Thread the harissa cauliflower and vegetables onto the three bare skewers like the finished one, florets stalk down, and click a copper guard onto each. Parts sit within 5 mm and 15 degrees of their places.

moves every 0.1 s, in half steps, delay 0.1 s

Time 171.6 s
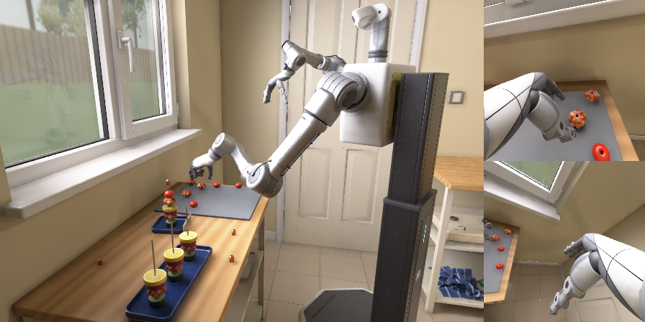C514 R541525643500600500427500569104t509490633i525612635m507613635r489613631e624484683 L450611606494591542599499516043t512490634i517408635m507453580r489456571e519585512

hold
hold
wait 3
L501498497
hold
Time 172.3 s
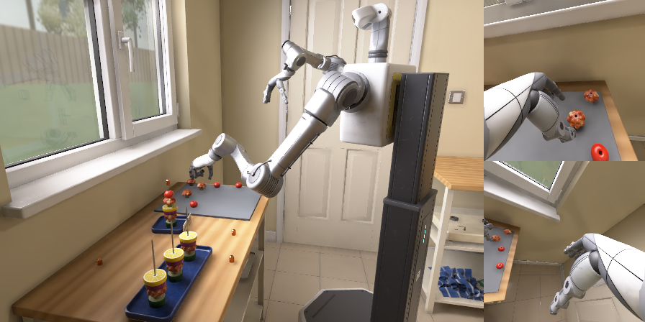C514 R541525643500600500428500569104t509490633i525612635m507613635r489613631e624484683 L450611606493591542599500516043t512490634i517408635m507453580r489456571e520585512

L501498497
hold
hold
L501514506i499502500
L500532515t500497500i499505500
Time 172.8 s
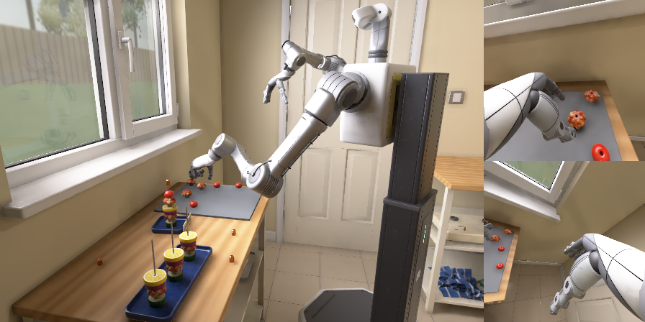C514 R541525643500600500427500569104t509490633i525612635m507613635r489613631e624484683 L449612606493591542599500516043t512490634i517408635m507453580r489456571e520585512

L500542520
L498540521i500505500e501500522
L498534516t500497500i500505500
L500524511i500505500
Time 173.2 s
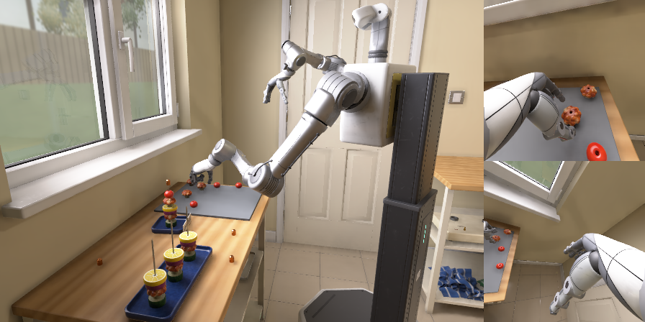C514 R541525643500600500427500569104t509490633i525612635m507613635r489613631e624484683 L449619610493591541599500516038t512488634i516413635m507453580r489456571e521586515

L502512505t500497500i500505500
Li500505500
Lt500498500i500506500
Lt500497500i500506500
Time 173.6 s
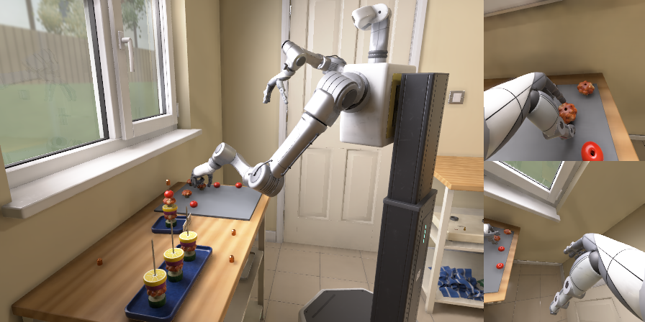C514 R541525643500600500427500569104t509490633i525612635m507613635r489613631e624484683 L449623611493591542599500516032t513485634i516419636m507453580r489456571e521586517

Lt500496500i500506500
Lt501496500i500506500
Lt500499500i500502500
L501496497t500495499i501506498m500500499r500500499
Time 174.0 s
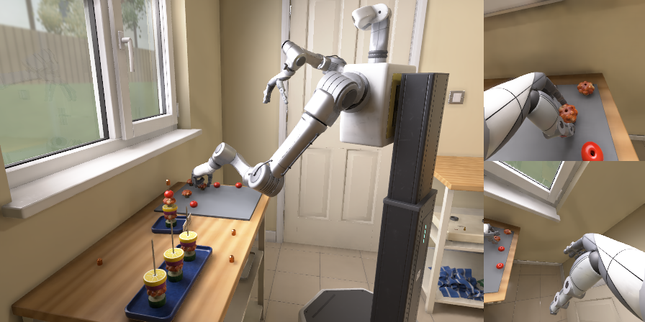C514 R541525643500600500427500569104t509490633i525612635m507613635r489613631e624484683 L449623611493591542599500516027t513483634i516425636m507453580r489456571e521586517

L501484497t500490499i501510498m500500497r500500497
L501470497t501488498i502511497m500500496
L502446486500498500500t500488499r500500497
L504430470500496500500t501487498i501512497m500500497r500500497
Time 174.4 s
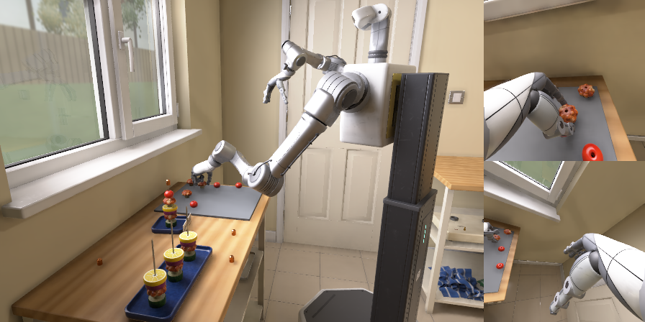C514 R541525643500600500427500569104t509490633i525612635m507613635r489613631e624484683 L449619611493591542599500516025t513482634i517427635m507453577r489456568e521586517

L506430440500494500500t501487498m500500497r500500497e488494459
L507440413500492500500t501487498m500500497r500500497e494498437
L507452394500490500500t501487498m500500497r500499497e504502426
L509460388499488498500t501488498m500500497r500499497e509504423
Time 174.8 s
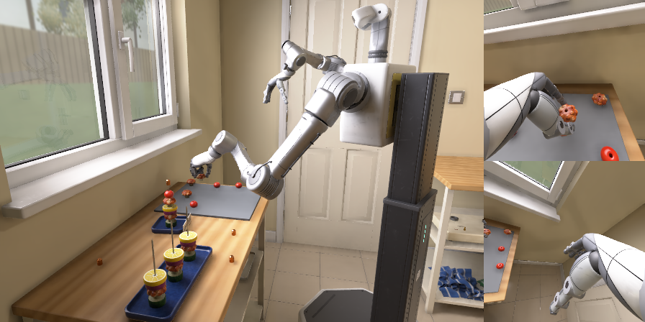C514 R541525643500600500427500569104t509490633i525612635m507613635r489613631e624484683 L449606598491590542598500521025t513481634i516427635m507453573r489456564e519585508

L509464388499488498500t501488498m500500497r500499497e512500424
L510466390499490498500t501488498m500500497r500499498e513498426
L510466390498490501500t500488498m500499498r500499498e515496425
L510466390498488501500t500488498m500499498r500499499e517494425
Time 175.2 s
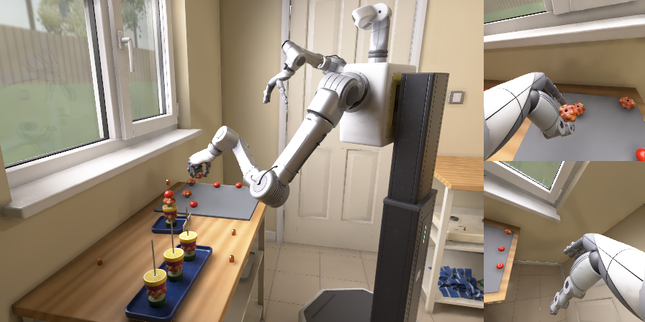C514 R541525643500600500427500569104t509490633i525612635m507613635r489613631e624484683 L450599575488590541596500529025t513481634i516427635m507453569r489455561e522586492

L509464388500488500500t500488498m500499499
L509464388499488498500t500488498
L509466388499488498500t500488498
L510466390498488501500t500488498
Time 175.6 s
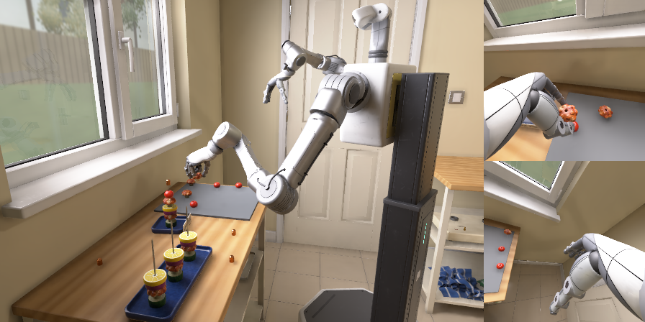C514 R541525643500600500427500569104t509490633i525612635m507613635r489613631e624484683 L452592553485590540593500536025t513481634i516427635m507452568r489454560e527584476

L509468388498488501500t500488498e528480426
L511470388497488499500t500488498e530478425
L509472388499488498500t500488498e534478430
L510474390500488500500t500488498e539480434
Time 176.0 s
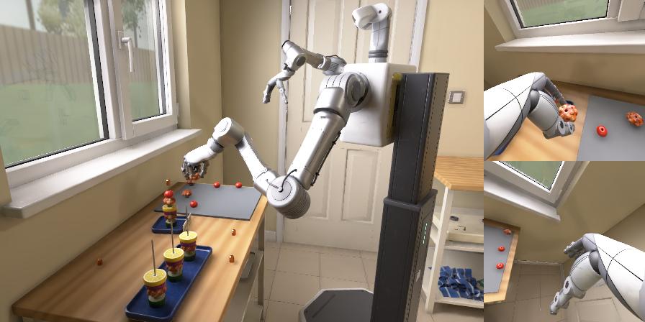C514 R541525643500600500427500569104t509490633i525612635m507613635r489613631e624484683 L453586530482591538590500544025t513481634i516427635m507452568r489454560e533581461

L510476390500488500500t500488498
L511476388498488501500t500488498
L510478386498488501500t500488498
L511480388498488501500t500488498
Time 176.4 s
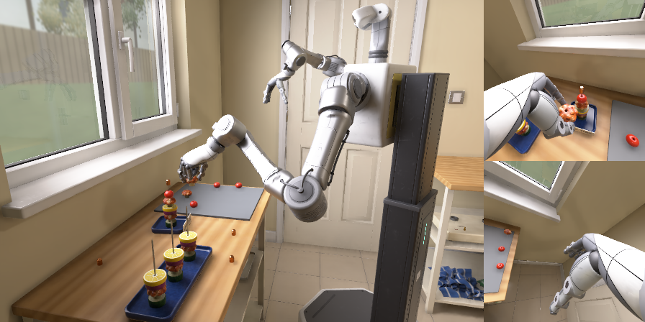C514 R541525643500600500427500569104t509490633i525612635m507613635r489613631e624484683 L454581507479590537586500551025t513481634i516427635m507452568r489454560e542577447

L511484388500488500500t499488498e552476450
L511486388500488500500t499488498e552474455
L511486388498488501500t499488498e552476459
L511488388498488501500t499488498e551478466
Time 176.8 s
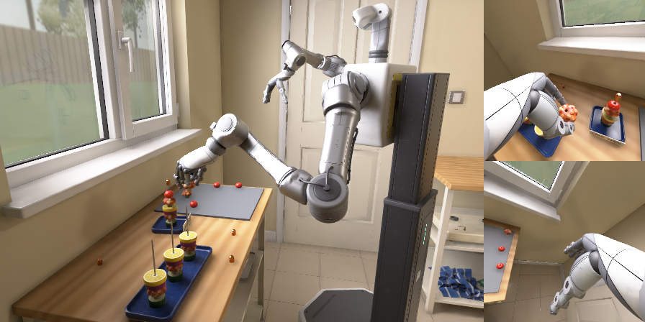C514 R541525643500600500427500569104t509490633i525612635m507613635r489613631e624484683 L455579484476590535582499558025t513481634i516427635m507452568r489454560e554572436

L510492386498488501500t499488498
L510492386498488501500t499488498
L510494386500488500500t499488498
L511496388500488500500t499488498
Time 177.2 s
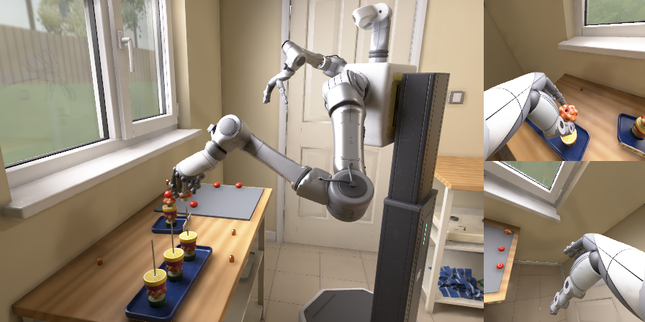C514 R541525643500600500427500569104t509490633i525612635m507613635r489613631e624484683 L456577461473591533577500564025t513481634i516427635m507452568r489454560e565568430

L511498388498488501500t499488498
L511500388498488501500t499488498e532478479
L510500386498488501500t499488498
L511498388498488501500t499488498
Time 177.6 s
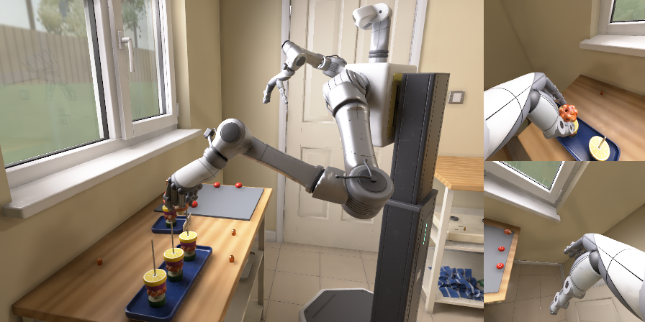C514 R541525643500600500427500569104t509490633i525612635m507613635r489613631e624484683 L458577437471591531572499570025t513481634i516427635m507452568r489454560e573564425

L511498397498488501500t499488498
L510498410500490500500t499488498
L507498433500492500500t499488498
L505498458t498488498
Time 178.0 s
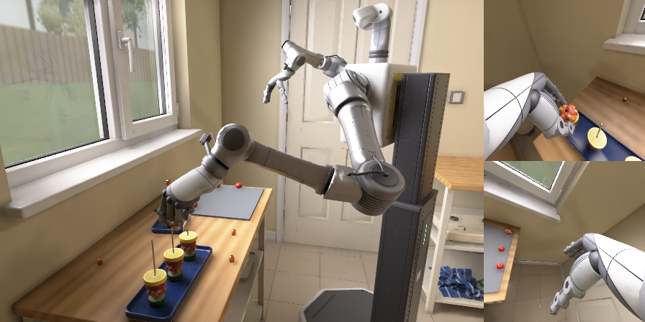C514 R541525643500600500427500569104t509490633i525612635m507613635r489613631e624484683 L459577417469591529567499575025t513481634i516427635m507452568r489454560e577560422

L504498480t498488498
L504498494498498501500t498488498
Lt498488498
Lt498488498
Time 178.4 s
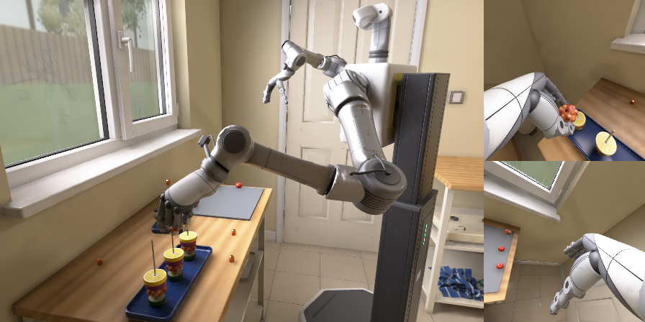C514 R541525643500600500427500569104t509490633i525612635m507613635r489613631e624484683 L459578413468591528565499576025t513481634i516427635m507452568r489454560e577559422

Lt498488498
Lt498488498
Lt498488498
Lt498488498
Lt498488498
Lt498488498
L503496501t498488498
Lt498488498
Lt498488498i502512497
Lt498488498
Lt498488498
Lt498488498
L498498501t498488498
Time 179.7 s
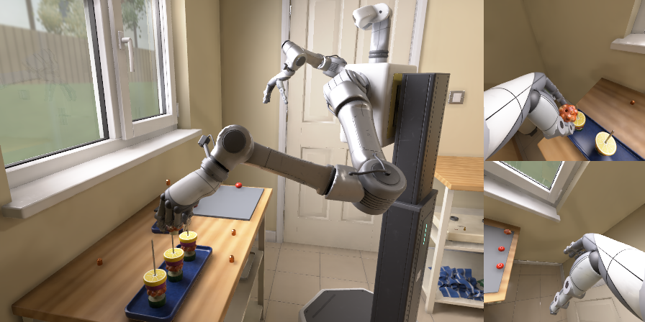C514 R541525643500600500427500569104t509490633i525612635m507613635r489613631e624484683 L459577413468591528565500576025t513481634i516427635m507452568r489454560e577559422

L487498499t498488498
L472498497t498488498
L459498496t498488498
L453498497t497488498
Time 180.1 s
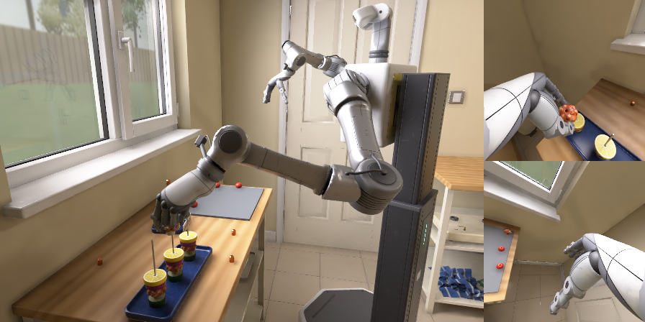C514 R541525643500600500427500569104t509490633i525612635m507613635r489613631e624484683 L456578413468591528565500576025t513481634i516427635m507452568r489454560e574559422

L457500497t497488498
L471502498t497488498
L488504499t497488498
L499510498t497488498
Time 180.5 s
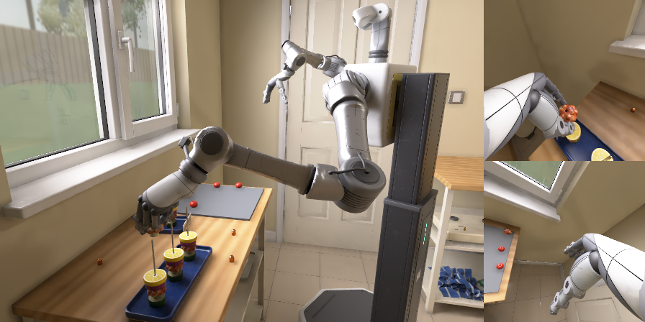C514 R540525643500600500427500569104t509490633i525612635m507613635r489613631e624484683 L447578412469591528565499576025t513481634i516427635m507452568r489454560e566558422

L504516500t497488498
L503528501t497488498
L503544501t497488498
L502564499t497488498e507524516
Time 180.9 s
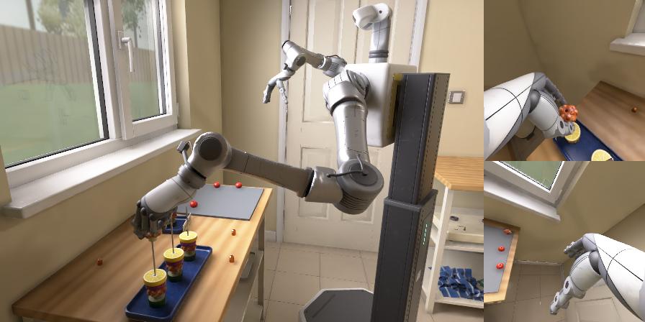C514 R541525643500600500428500569104t509490633i525612635m507613635r489613631e624484683 L446582412468591528565500576025t513481634i516427635m507452568r489454560e565560424

L504582500t497488498
L504580500t497488498
L503564501t497488498
L503540501t497488498
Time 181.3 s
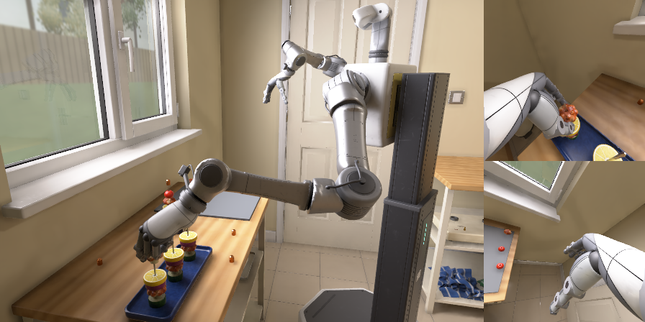C514 R540525643500600500427500569104t509490633i525612635m507613635r489613631e624484683 L446597412469591528565499576025t513481634i516427635m507452568r489454560e567566428

L503522501t497488498
L504510500t497488498
Lt497488498
Lt497488498
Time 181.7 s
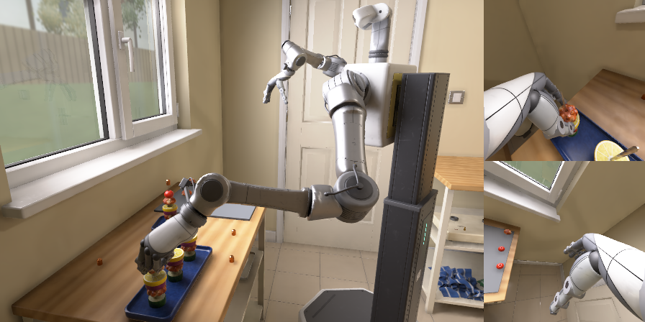C514 R540525643500600500427500569104t509490633i525612635m507613635r489613631e624484683 L446604412468591528565500576025t513481634i516427635m507452568r489454560e567569430

Lt497488498
Lt497488498
Lt498494499i501506499
L503498501t500501500i500501500
Li500499500
L502496499
L502488499t500501500i500499500
L502476499
